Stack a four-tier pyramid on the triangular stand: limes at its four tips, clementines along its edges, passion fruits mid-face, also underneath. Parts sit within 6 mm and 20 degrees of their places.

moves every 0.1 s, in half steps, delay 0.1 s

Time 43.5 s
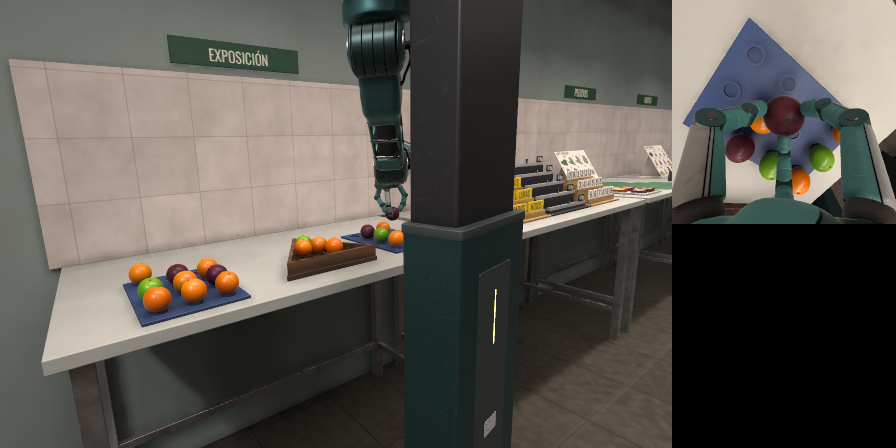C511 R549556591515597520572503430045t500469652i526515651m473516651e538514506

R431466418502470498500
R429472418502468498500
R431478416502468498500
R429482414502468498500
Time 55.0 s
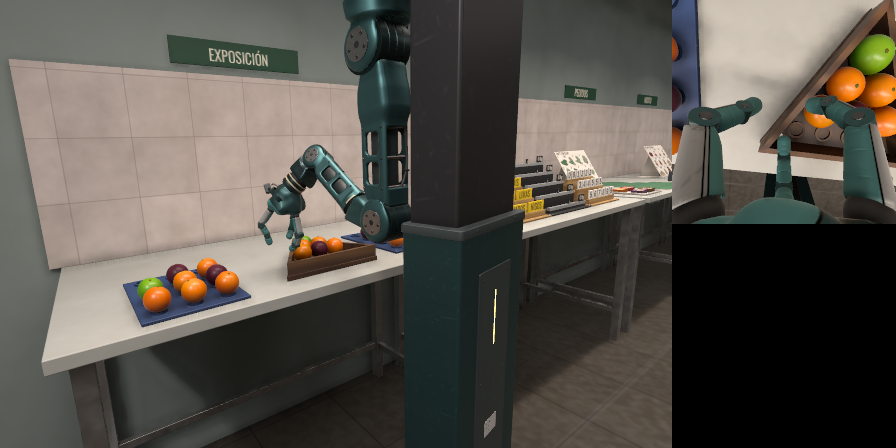C511 R461560498483595525596510526059t500462652i533519652m467519652e526539444

R410494437490486497500
R409500435490486499500
R407502435492486499500
R407504435492484497500
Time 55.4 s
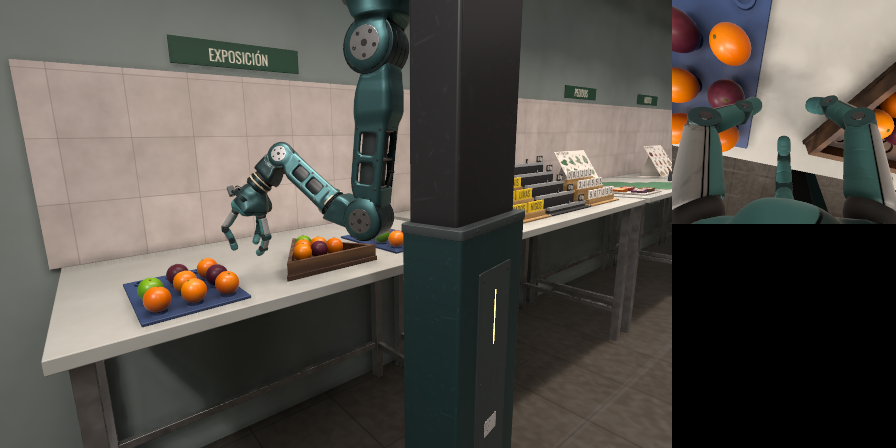C511 R441559483483597517593510535059t500462652i533519652m467519652e518539451

R409506437490484497500
R409506437490486497500
R409506437490486499500
R409504437490486499500
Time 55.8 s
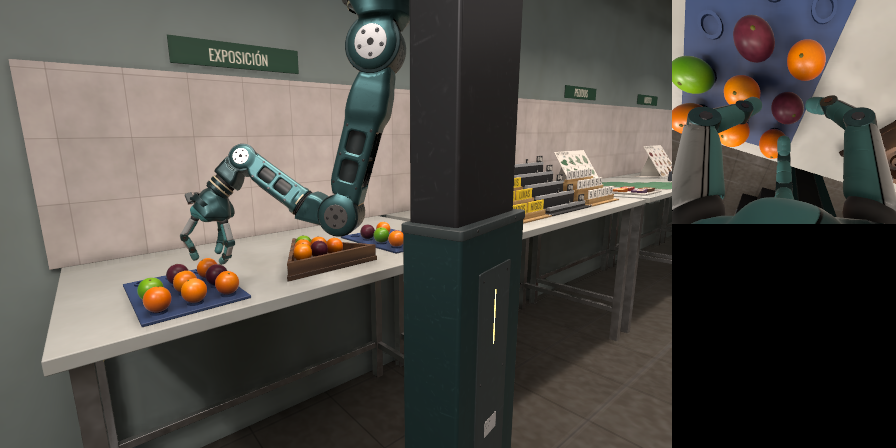C511 R421561469485598509589510544059t500462652i533519652m467519652e503536454

R410504437492486497500
R412502438494488499500
R421502445494490501500
R443502461
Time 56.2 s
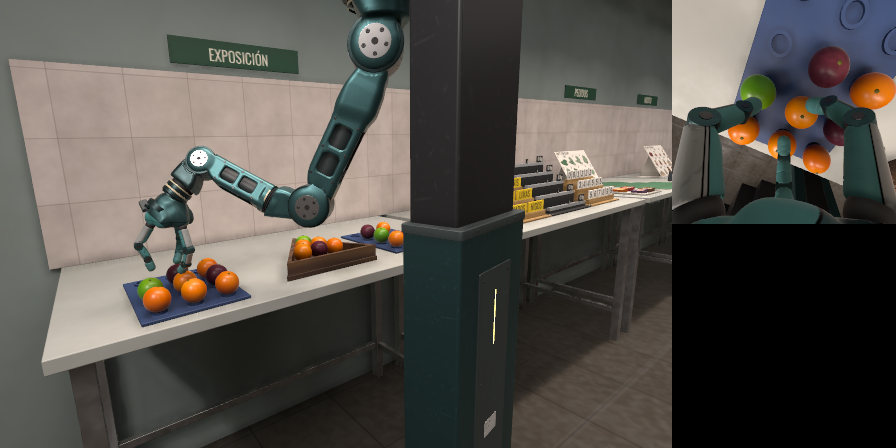C511 R401561454487599502585510552059t500462652i533519652m467519652e487530454

R467504476498498500500
R485502490
hold
hold
